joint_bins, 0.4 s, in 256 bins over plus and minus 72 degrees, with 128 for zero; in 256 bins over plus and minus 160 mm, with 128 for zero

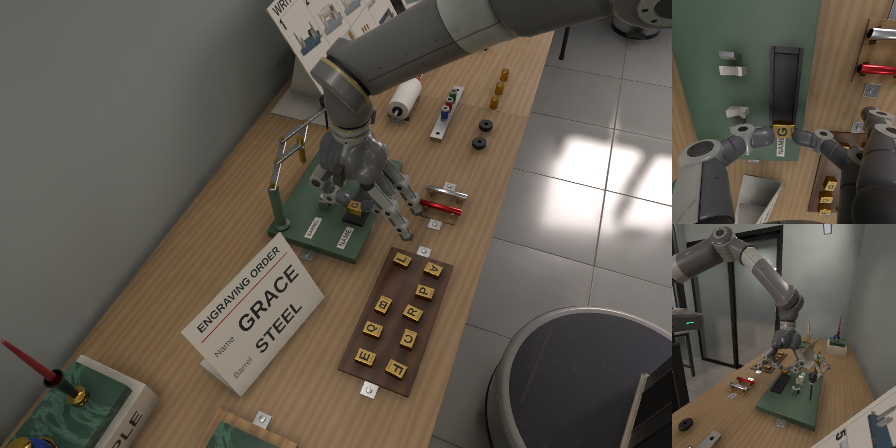R joints -44 54 -35 88 21 59 150, 634 216 906, -1 0 -100, -99 -17 1, 20, tips 0 -24 158, 30 106 171, 0 20 160, -30 106 170. Torso joints 822. Camera 307 703 1597, 38 -49 -78, -84 -54 -6

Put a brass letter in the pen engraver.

129 130 129 128 130 126 128 9 128 128 128 128 128 128 128 128 128 128 128 128 128
